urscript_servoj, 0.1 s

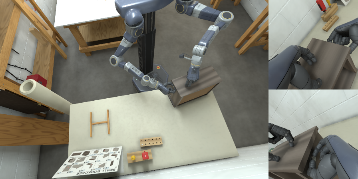R joints 82 40 -104 92 114 -22 2, 513 -116 1017, 18 95 -26, 98 -18 0, 3, tips 17 33 106, 19 58 108, 7 45 63, -10 43 56, -22 41 51. L joints 20 88 -93 86 70 -54 32, 535 -34 1074, 0 0 -100, -76 65 0, 45, tips 14 -17 124, 24 -76 125, 6 -76 125, -10 -40 66, -22 -39 60. Torso joints 688. Base. Camera 792 -545 2031, -38 13 -91, 48 87 -8
servoj([1.4395, 0.6902, -1.8120, 1.6031, 1.9883, -0.3882, 0.0268]) # right
rq_move(247) # right
set_thumb([0.017, 0.033, 0.106]) # right
set_index([0.019, 0.058, 0.108]) # right
set_middle([0.007, 0.045, 0.063]) # right
set_ring([-0.010, 0.043, 0.056]) # right
set_little([-0.022, 0.041, 0.051]) # right
servoj([0.3560, 1.5303, -1.6272, 1.4996, 1.2169, -0.9380, 0.5508]) # left
rq_move(137) # left
set_thumb([0.014, -0.017, 0.124]) # left
set_index([0.024, -0.076, 0.125]) # left
set_middle([0.006, -0.076, 0.125]) # left
set_ring([-0.010, -0.040, 0.066]) # left
set_little([-0.022, -0.039, 0.060]) # left
set_torso([0.688])
set_base([0.000, 0.000, 0.0000])

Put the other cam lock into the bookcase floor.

servoj([1.4240, 0.6966, -1.8103, 1.6038, 1.9848, -0.3792, 0.0393]) # right
rq_move(236) # right
set_thumb([0.017, 0.030, 0.107]) # right
set_index([0.019, 0.061, 0.108]) # right
set_little([-0.021, 0.041, 0.051]) # right
servoj([0.3556, 1.5090, -1.6482, 1.4931, 1.1978, -0.9218, 0.5543]) # left
rq_move(136) # left
set_thumb([0.016, -0.019, 0.125]) # left
set_index([0.025, -0.080, 0.126]) # left
set_middle([0.006, -0.078, 0.126]) # left
set_little([-0.021, -0.039, 0.060]) # left
set_base([0.000, 0.000, 0.0001])
